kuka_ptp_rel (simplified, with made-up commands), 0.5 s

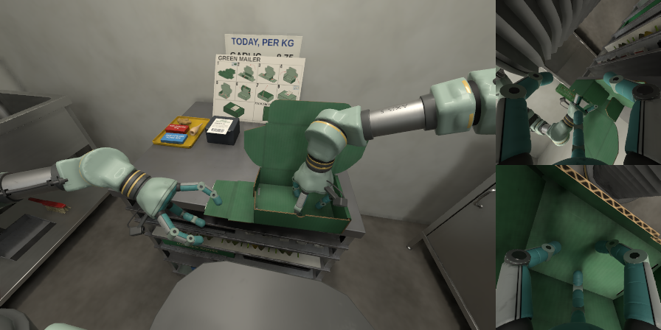R joints 117 19 -125 107 -89 71 142, 458 -78 867, 0 0 -100, -6 100 0, 60, tips 0 -38 146, 33 18 146, -33 18 146. L joints 74 80 -80 133 -63 53 90, 316 164 925, -3 -86 -51, 30 48 -83, 87, tips 0 52 147, 44 -26 147, -44 -26 147. Torso joints 261. Base. Head 11 41. Camera 106 19 1304, 73 15 -66, 20 -98 0

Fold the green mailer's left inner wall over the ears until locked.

R: PTP_REL {A1 -0.38, A2 -0.12, A3 -0.08, A4 -0.60, A5 0.05, A6 0.02, A7 -0.45}
R: GRIP(39.1)
R: SET_thumb({thumb_x 0.0, thumb_y 9.4, thumb_z -2.9})
R: SET_index({index_x -12.8, index_y -6.9, index_z -4.3})
R: SET_middle({middle_x 13.1, middle_y -7.2, middle_z -4.1})
L: PTP_REL {A1 -25.93, A2 1.30, A3 2.73, A4 1.72, A5 47.80, A6 -19.44, A7 -40.64}
L: GRIP(87.2)
